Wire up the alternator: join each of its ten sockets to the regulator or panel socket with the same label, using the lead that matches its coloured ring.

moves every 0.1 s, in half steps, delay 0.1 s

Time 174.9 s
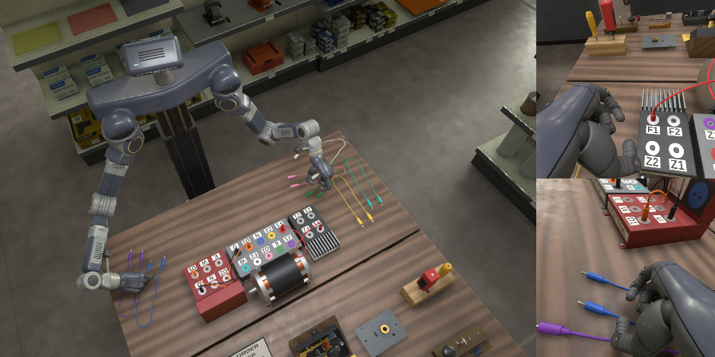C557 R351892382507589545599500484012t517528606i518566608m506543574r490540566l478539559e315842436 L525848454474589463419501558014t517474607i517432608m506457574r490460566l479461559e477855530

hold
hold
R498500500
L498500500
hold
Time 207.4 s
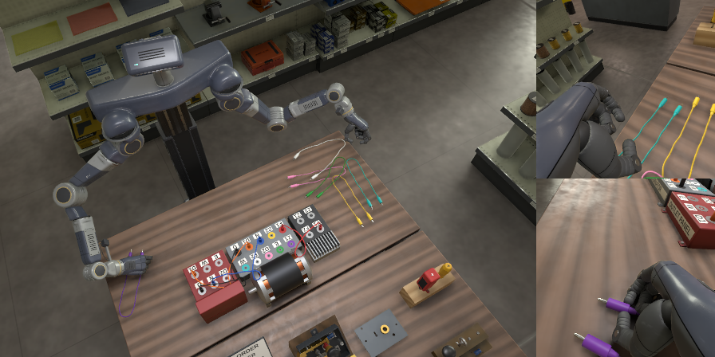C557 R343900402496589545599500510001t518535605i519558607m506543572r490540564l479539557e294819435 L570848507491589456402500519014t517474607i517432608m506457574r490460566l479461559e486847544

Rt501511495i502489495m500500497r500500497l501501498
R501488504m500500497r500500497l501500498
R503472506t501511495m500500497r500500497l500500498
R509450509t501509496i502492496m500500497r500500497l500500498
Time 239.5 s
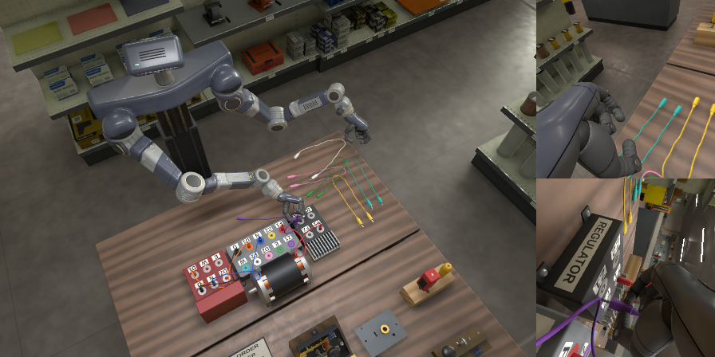C557 R509877433524550417596501528002t518534606i519556607m507545563r490543556l478542551e409813437 L570848508491589456402500519014t517474607i517432608m506457574r490460566l479461559e485847544

R511496509e510494517
R507496505
hold
hold
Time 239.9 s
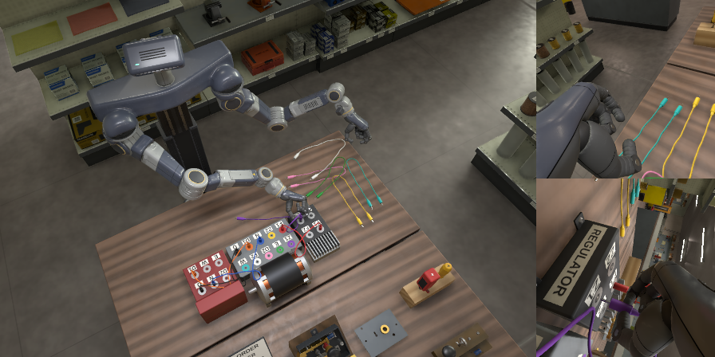C557 R511876434524550417596501528002t518534606i519556607m507545563r490543556l478542551e411812439 L570848508491589456402500519014t517474607i517432608m506457574r490460566l479461559e485847544

hold
R496500501t502517491i504484490
R496502501t502519489i504482488
R496506501t502520488i504481487
R496510501
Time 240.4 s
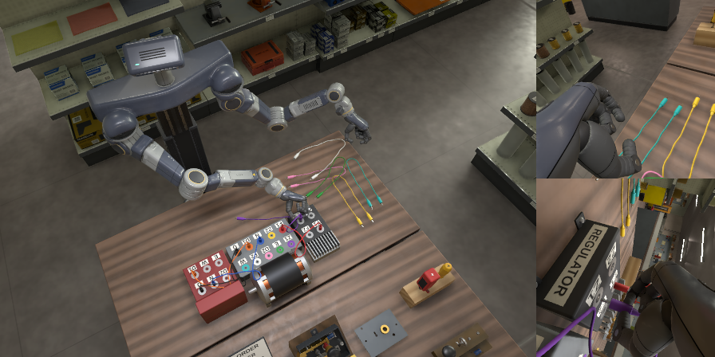C557 R511877433524550417596501528001t518535606i519556607m507545563r490543556l478542551e410813439 L570848508491589456402500519014t517474607i517432608m506457574r490460566l479461559e485847544

R496512503t503520489
R496512503
R494514501
R492514501
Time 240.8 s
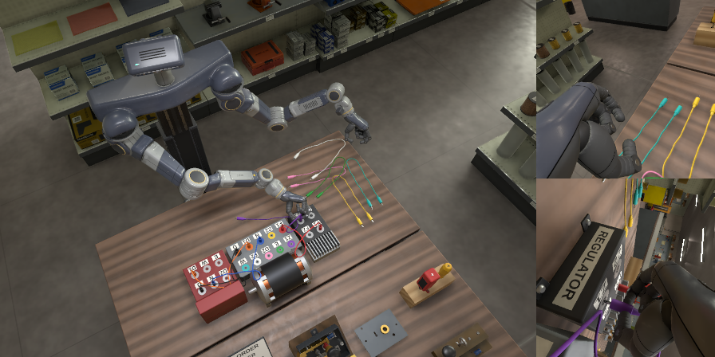C557 R511879434524550417596501528001t518535606i519556607m507545563r490543556l478542551e411814441 L570848508491589456402500519014t517474607i517432608m506457574r490460566l479461559e485847544

hold
hold
R494506499
hold
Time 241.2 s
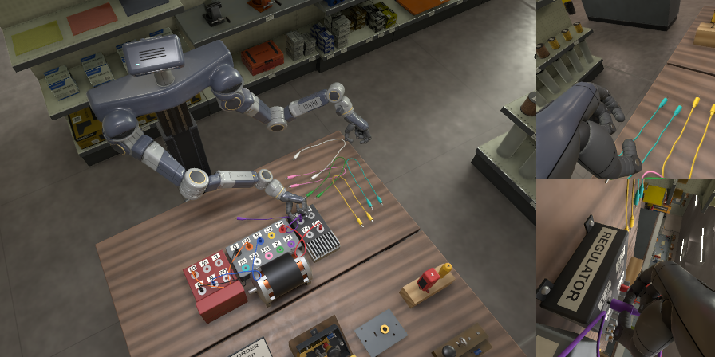C557 R511880434524550417596501528001t518535606i519556608m507545563r490543556l478542551e410815441 L570848508491589456402500519014t517474607i517432608m506457574r490460566l479461559e485847544

R494506501500500502500t502515493i503485491
Rt501505498i501494497
R496504503t500499500i500501500
R496500501t500498500i500502500
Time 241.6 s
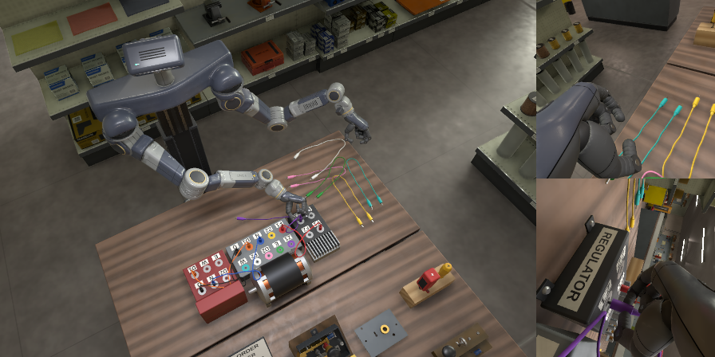C557 R511880434524550417596501528002t517534606i518558608m507545563r490543556l478542551e411815441 L570848508491589456402500519014t517474607i517432608m506457574r490460566l479461559e485847544

R496496501t501496501i500502499
R496478501500500498500t501495501i500503499
R496462501501500496500t500495500i499506500m500499505r500500503l501498502
R496470501t500499499i499505500m500499506r500499504l501497503
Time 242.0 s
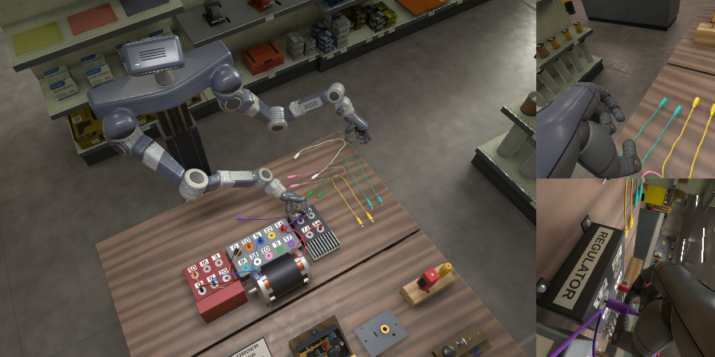C557 R511876434524550417596500528010t518529607i518562607m507545564r490542557l478541552e410813439 L570848507491589456402500519014t517474607i517432608m506457574r490460566l479461559e485847544

Rt500501500m500500506r500498507l500498505
Rm500500506r500499504
Rm500500505r500500504l500500503
Rr500500502
